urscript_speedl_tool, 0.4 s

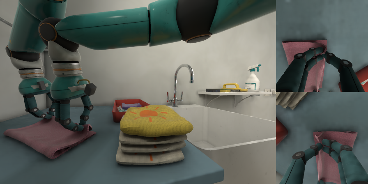R -177 111 275, 1 97 23, -36 22 -91, 0, tips 0 -7 145, 12 8 145, -12 8 147. L -365 109 367, 13 98 18, 36 -21 91, 0, tips 0 9 146, 12 -5 146, -12 -3 147. Base. Head -3 3. Camera 154, 0 5 100, 100 0 0

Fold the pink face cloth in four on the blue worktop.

speedl(in_tool([0.004, -0.004, 0.033, -0.04, 0.01, 0.01]), a=5) # right
rq_move(255) # right
set_thumb([0.000, 0.000, 0.000]) # right
set_index([0.000, 0.000, 0.000]) # right
set_middle([0.000, 0.000, 0.000]) # right
speedl(in_tool([0.001, 0.006, 0.037, 0.03, 0.02, 0.00]), a=5) # left
rq_move(255) # left
set_thumb([0.000, 0.000, 0.000]) # left
set_index([0.000, 0.000, 0.000]) # left
set_middle([0.000, 0.000, 0.000]) # left
set_base([0.000, 0.000, 0.000])
set_head([0.00, 0.00])
